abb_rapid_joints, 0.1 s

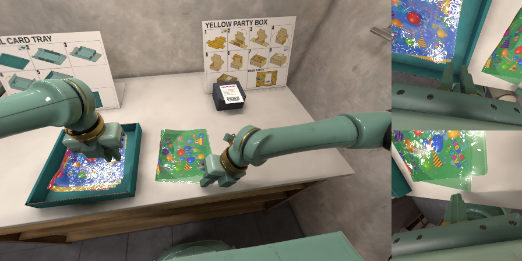R joints 76 46 -98 131 81 -61 103, 326 -59 814, -4 51 -86, -2 -86 -51, 0. L joints 87 50 -83 125 118 -113 112, 408 192 894, 0 1 -100, 0 -100 -1, 14. Torso joints 267. Base. Head -8 53. Camera 169 -11 1293, 60 -8 -80, -14 -99 0
T_ROB_R: MoveAbsJ [76.4,46.4,-98.1,131.2,81.0,-60.6,103.0], vmax, fine, tool0;
T_ROB_R: g_MoveTo 0.0;
T_ROB_L: MoveAbsJ [87.0,49.7,-83.2,125.2,117.8,-113.3,111.9], vmax, fine, tool0;
T_ROB_L: g_MoveTo 14.4;
Set_torso [266.8];
Set_base [0.0,0.0,0.0];
Set_head [-7.9,53.0];

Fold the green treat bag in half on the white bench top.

T_ROB_R: MoveAbsJ [75.2,47.0,-98.2,130.7,80.3,-59.1,101.1], vmax, fine, tool0;
T_ROB_L: MoveAbsJ [87.6,41.6,-86.0,124.9,116.1,-112.1,119.7], vmax, fine, tool0;
T_ROB_L: g_MoveTo 9.4;
Set_base [0.0,-0.2,0.0];
Set_head [-8.0,53.0];
